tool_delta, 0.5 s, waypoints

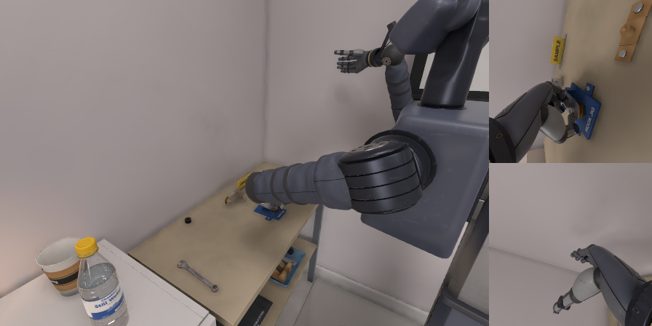R 395 -8 1094, -87 -6 50, 47 26 84, 96, tips 15 -12 123, 21 106 124, 4 106 125, -13 107 122, -28 104 102. L 112 575 855, -48 84 -26, 53 4 -85, 5, tips 18 -32 106, 18 -61 108, 6 -44 74, -10 -41 66, -21 -39 59. Base. Camera 603, -1 39 92, 100 1 0

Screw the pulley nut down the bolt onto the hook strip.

R500500500 L500497499517501527496t500498498i501505499m500500498r500500498l501500498 B500500500
